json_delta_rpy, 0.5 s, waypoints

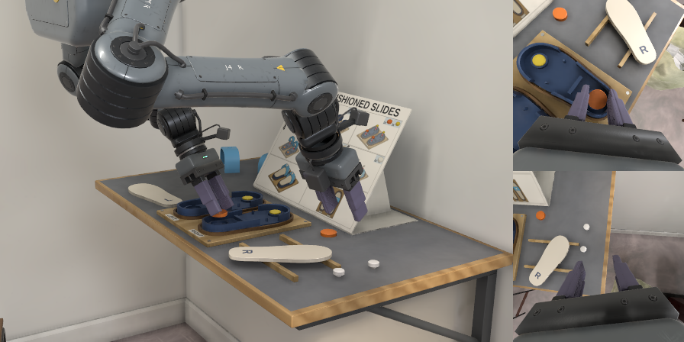R 277 -408 967, 48 12 -87, 26 -97 1, 52. L 253 -19 863, 24 -51 -83, -91 -42 0, 35. Base. Camera -494 -1353 1361, 51 82 -26, 85 -53 1

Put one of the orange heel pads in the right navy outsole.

{"right": {"position": {"x": 0.3, "y": -0.1, "z": -0.3}}, "left": {"position": {"x": 0.6, "y": -0.4, "z": -13.7}, "rotation": {"roll": 0.1, "pitch": 0.0, "yaw": 0.8}, "grip": 0.32}, "base": {"forward": 0.4, "left": -0.3, "turn_left": 0.0}}
